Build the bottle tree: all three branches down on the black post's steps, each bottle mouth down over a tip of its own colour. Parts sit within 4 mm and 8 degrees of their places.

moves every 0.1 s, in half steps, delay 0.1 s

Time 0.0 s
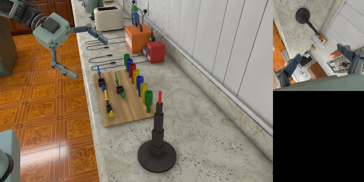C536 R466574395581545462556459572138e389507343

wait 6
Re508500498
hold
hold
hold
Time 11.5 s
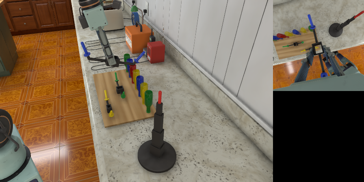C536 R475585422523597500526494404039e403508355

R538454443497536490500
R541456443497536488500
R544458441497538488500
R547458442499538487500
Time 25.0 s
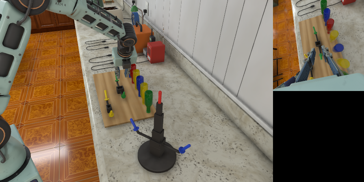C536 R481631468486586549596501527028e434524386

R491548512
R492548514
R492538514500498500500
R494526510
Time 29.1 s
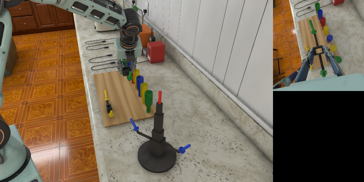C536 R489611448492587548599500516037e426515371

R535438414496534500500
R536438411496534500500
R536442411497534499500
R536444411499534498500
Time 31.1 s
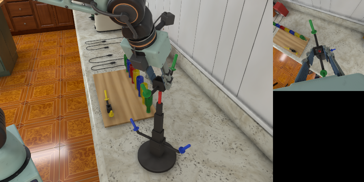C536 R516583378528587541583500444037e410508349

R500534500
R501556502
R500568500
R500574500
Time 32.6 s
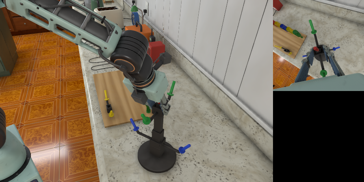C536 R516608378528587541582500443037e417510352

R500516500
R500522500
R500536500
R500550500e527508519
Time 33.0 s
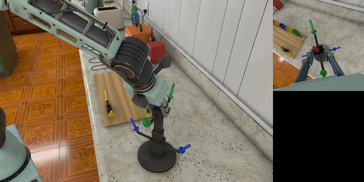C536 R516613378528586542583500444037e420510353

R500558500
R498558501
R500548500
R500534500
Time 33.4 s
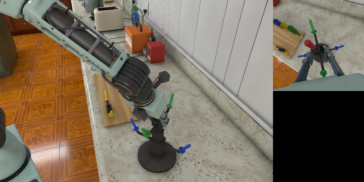C536 R516625378528586542583500444037e427513357

R500516500
hold
hold
R500502500501500502518
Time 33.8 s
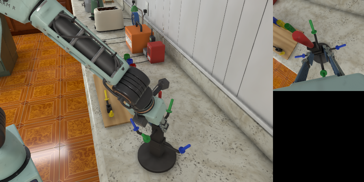C536 R516628378529586542583500444037e428513357

hold
hold
hold
hold
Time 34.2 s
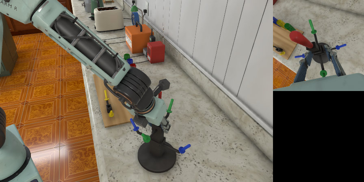C536 R516628378528586542583501444055e428513357

hold
hold
R498500501e498502515
Re498504527
Re500504531
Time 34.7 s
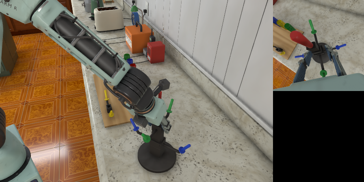C536 R516628378528586542583501444055e428514360

Re501504530
Re502506531
R499500498e500506531
R494484490e486498511
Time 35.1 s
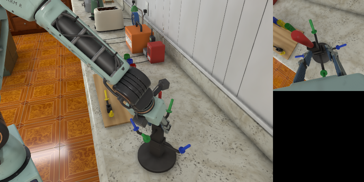C536 R516628378528586542583501444055e429514365

R486462480
R475436473
R463418473498500501500
R448414487
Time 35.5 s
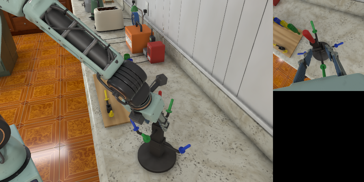C536 R513620375528586542583500444055e422512362

R436420506
R429446533
R428470559498496501500
R433496575496486500500
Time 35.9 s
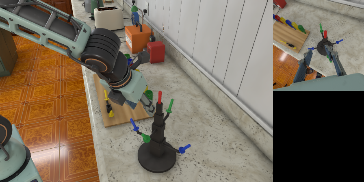C536 R498604378528586542583500444055e398508335

R438514583491474501500
R446526581489468502500
R454534579489464502500
R459538576489462502500
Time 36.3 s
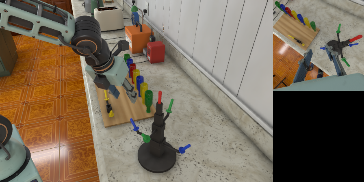C536 R487606393521589540591497458055e397508335

R460540573492462502500
R461542572492464502500
R464546573495462503500
R468548571495462503500
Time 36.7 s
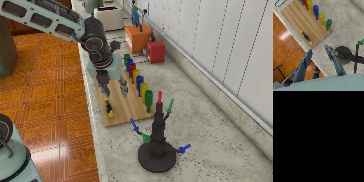C536 R478615409509592538599496485055e404508347

R468552568495464503500
R469558570497464502500
R469562570499466503500
R474562562499474503500
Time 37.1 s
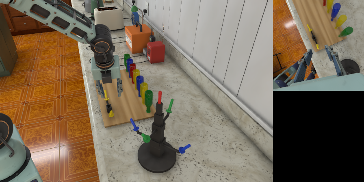C536 R470628427495594534599499516055e413512370

R480558552501484502500
R486548536503492501500
R493536520
R496520509500500500500
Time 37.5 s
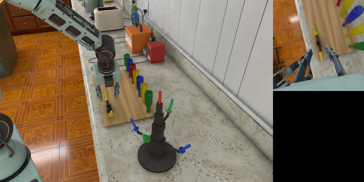C536 R467639436490594533596500527055e417515379

hold
R500500500
hold
hold
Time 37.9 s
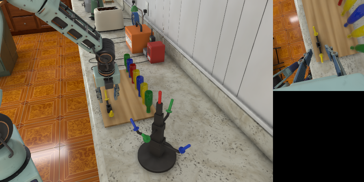C536 R466642437490594533596500527055e418516381

R499514505
R497532511
R495550519
R494560522
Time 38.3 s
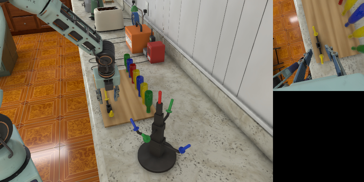C536 R466645438490594533596500527055e419518383

R493562520
R494554517
R497540514
R497528511
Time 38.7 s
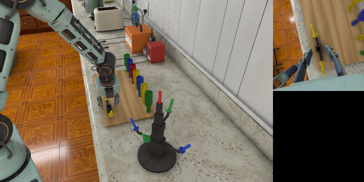C536 R464659443490594533596501527055e426524392

R499514505
hold
hold
R500500500500500500460
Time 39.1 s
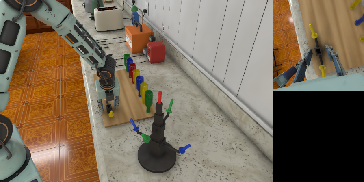C536 R464662444490594533596500527055e426525393

R500500500500500500460
R500500500500500500460
hold
hold
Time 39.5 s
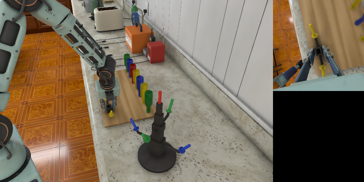C536 R464662444490594533596500527026e426525393

hold
R499496498
R499480498
R496460493500502500500
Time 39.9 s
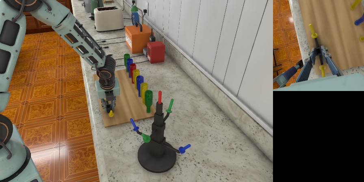C536 R464660444490594533596500527023e426525392

R487442475497512502500
R478432455493522504500
R475438447491530505500
R480448447489534504500
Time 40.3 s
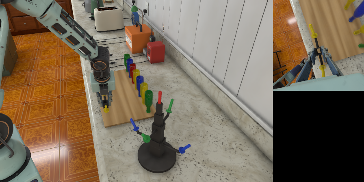C536 R461649437493595531599502516023e418518385

R485456451489536504500
R485458451490536506500
R486458450490538506500
R489458451490538503500
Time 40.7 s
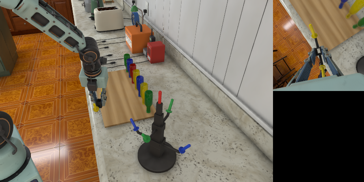C536 R457639427497597526599506489023e409512372

R492458451489538502500
R494456450489538502500
R495456449492538502500
R498454450492538502500
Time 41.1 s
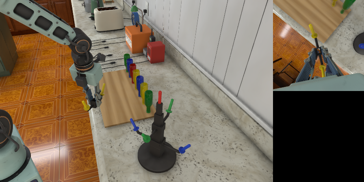C536 R455630416502598519592506461023e404508356

R503454450493538500500
R506454452493540500500
R509456453493538500500e494504439
R512454453493538500500
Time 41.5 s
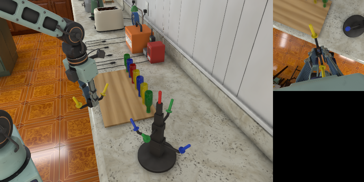C536 R456620405506599514577504436023e402508339

R515454454495538499500
R518454457495538499500
R524454458495538496500
R529454459495538496500
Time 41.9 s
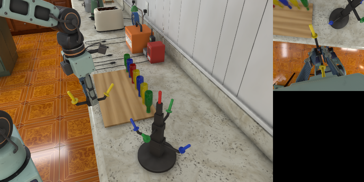C536 R459610396510599508556501417023e399509328

R530456461495538496500
R533458466495538496500
R539458468497538495500
R543458470497538495500
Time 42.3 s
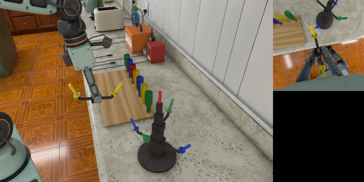C536 R466601387514599501530497405023e396510326

R546460472498538492500
R548462479498536492500
R552464481499538491500
R553466483499538491500
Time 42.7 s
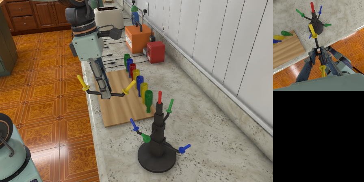C536 R476592382519598495502495400023e396509330

R556468485499536491500
R558470489498536489500
R560474492500536488500
R564474494500536488500
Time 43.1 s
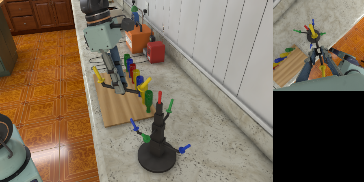C536 R489586379523597488473495404023e399508338

R575476497500536488500
R586480500502534487500
R589488505501526490500
R581498507500516493500
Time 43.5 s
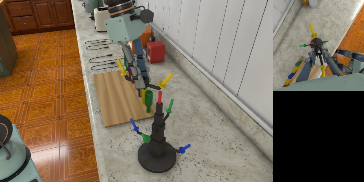C536 R506581378526595483449498414023e406508351

R555510507501508495500
R531518505
R513512502
hold
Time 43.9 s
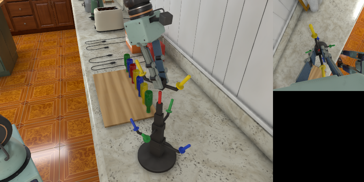C536 R517584379528594482444500417023e415510362

R498500501
hold
hold
hold
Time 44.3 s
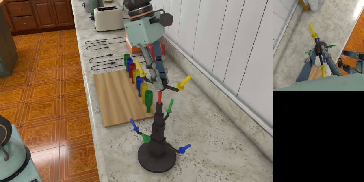C536 R517584379528594482444500417023e415510362

R498514501
R498528501
R500542500
R500550500
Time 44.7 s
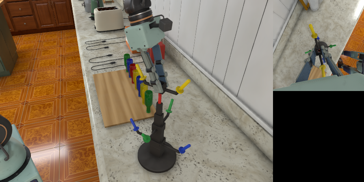C536 R516588380528594482444500417023e415510363

R500546500
R500536500
R500518500
R498504501
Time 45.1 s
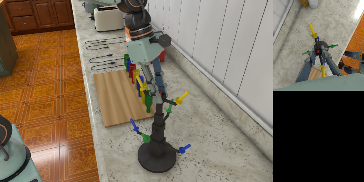C536 R517597379528594482444500417023e416511364

hold
hold
hold
R500504500
R500510500
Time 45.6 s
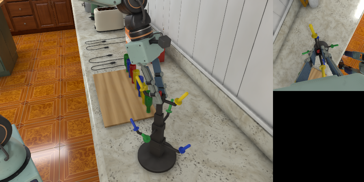C536 R516597380528594482444500417023e416511364

R500516500
R500522500e501502513
R500534500
R500542500
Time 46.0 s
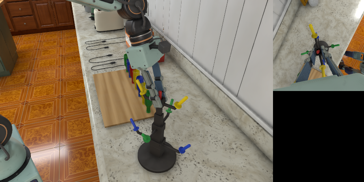C536 R516602380528594482444500417023e416511366

R499540498499502498500
R499530498
R500516500500500500500
hold
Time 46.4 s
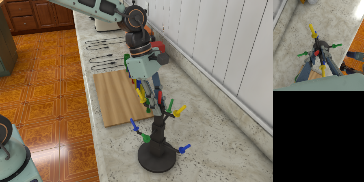C536 R516609380528594481444500417023e418512369

hold
R500502500500500500532
hold
hold
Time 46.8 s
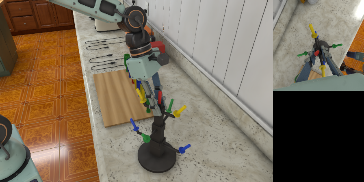C536 R516610380528594481444500417027e418512369

hold
hold
hold
R497488502
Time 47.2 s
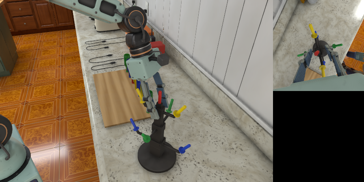C536 R516610379528594481444500417055e418512369

R488468507
R477446516501496502500
R463430527501488502500
R450424541502480503500
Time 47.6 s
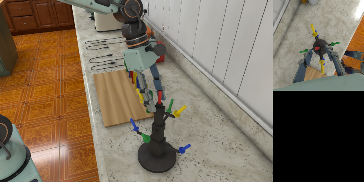C536 R513601382528594482446500416055e415511366

R441430554503472505500
R438442567503468505500
R437454577503464505500
R441466584503462505500
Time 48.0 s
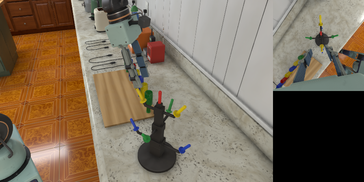C536 R500587395529595491465501406055e407508355

R447476590503462505500
R452486596504464502500
R454496602504464502500
R459504603504462500500
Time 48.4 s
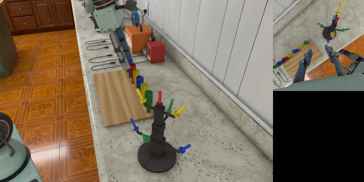C536 R489582415528596501493503400055e405508354

R466510607504462500500
R472516605506462499500
R476522605506462499500
R479526606505462497500
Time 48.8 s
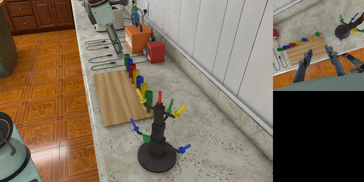C536 R482585437527596511521506402055e406509361

R483530605506464494500
R488534605506464494500
R493538602508464493500
R496542603507462491500
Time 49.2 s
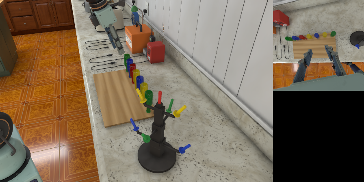C536 R479592460526594521547507412055e409512373

R499546600507462491500
R501548599507464491500
R506550596507464489500
R509554597507464489500e523538558
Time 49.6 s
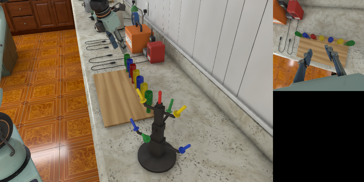C536 R479603485524591533572506431055e416520389

R511556593507466489500e526544559
R515560591507470489500e531548556
R516564586507476489500e534554554
R517564576505484492500e532556553
